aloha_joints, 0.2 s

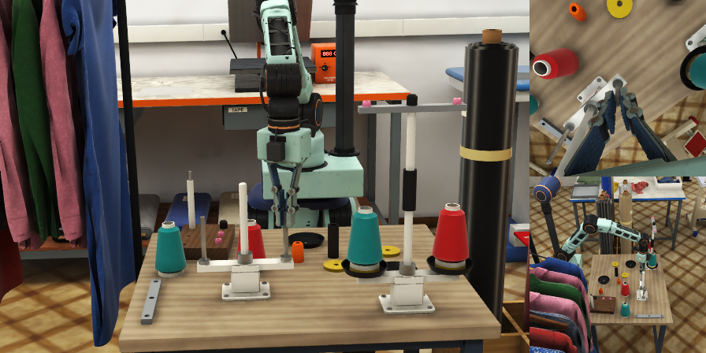R joints 20 33 19 84 -11 65 -152, 575 -67 166, 0 0 -100, 45 89 0, 9. Torso joints 229. Base. Camera 2078 -131 656, -97 2 -26, 2 100 -2
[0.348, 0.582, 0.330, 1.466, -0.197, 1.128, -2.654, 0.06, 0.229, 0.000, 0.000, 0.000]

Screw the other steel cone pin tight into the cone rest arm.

[0.320, 0.577, 0.289, 1.467, -0.171, 1.125, -2.480, 0.00, 0.229, 0.000, 0.000, 0.000]
